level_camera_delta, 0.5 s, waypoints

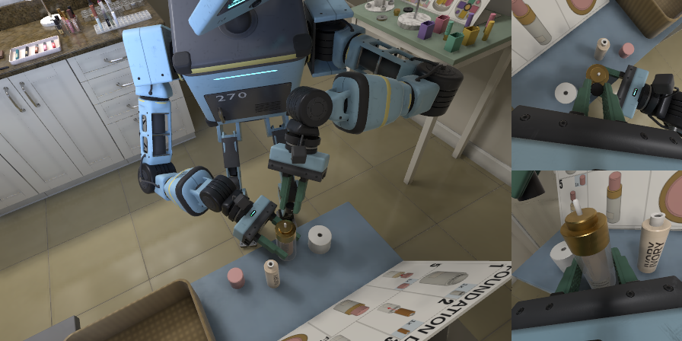R 6 662 366, 78 29 -56, -58 -1 -81, 46. L 15 550 397, -22 85 -48, -91 0 42, 19. Base. Camera 708, -8 74 67, 99 11 0

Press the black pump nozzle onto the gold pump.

R500500500500500500490 L487512474499500500481 B500500500
